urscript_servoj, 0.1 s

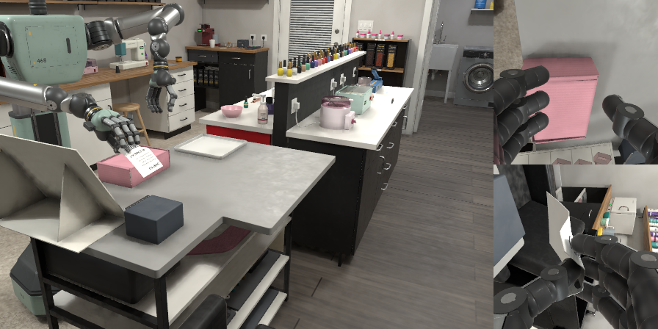R joints 73 31 -84 71 -4 -40 83, 886 -186 235, 95 0 -30, 30 7 95, 0, tips 0 -4 143, 23 6 144, 0 9 147, -23 3 145. L joints 116 52 -116 117 -63 5 -12, 536 213 210, 23 -19 -95, 95 25 18, 46, tips 0 33 145, 23 -31 147, 0 -31 147, -23 -31 146. Torso joints 745. Base. Camera 1817 -784 588, -60 71 -36, 76 65 1
servoj([1.2659, 0.5479, -1.4668, 1.2411, -0.0691, -0.6971, 1.4527]) # right
rq_move(255) # right
set_thumb([0.000, -0.004, 0.143]) # right
set_index([0.023, 0.006, 0.144]) # right
set_middle([0.000, 0.009, 0.147]) # right
set_ring([-0.023, 0.003, 0.145]) # right
servoj([2.0311, 0.9097, -2.0181, 2.0373, -1.0962, 0.0854, -0.2067]) # left
rq_move(162) # left
set_thumb([0.000, 0.033, 0.145]) # left
set_index([0.023, -0.031, 0.147]) # left
set_middle([0.000, -0.031, 0.147]) # left
set_ring([-0.023, -0.031, 0.146]) # left
set_torso([0.745])
set_base([0.000, 0.000, 0.0000])

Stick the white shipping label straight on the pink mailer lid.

servoj([1.2501, 0.5754, -1.4688, 1.3317, -0.0526, -0.7592, 1.4481]) # right
set_thumb([0.000, 0.001, 0.141]) # right
set_middle([0.000, -0.002, 0.142]) # right
set_ring([-0.023, 0.003, 0.146]) # right
servoj([2.0320, 0.9105, -2.0178, 2.0397, -1.0967, 0.0847, -0.2054]) # left
rq_move(163) # left
set_base([0.000, 0.000, -0.0003])
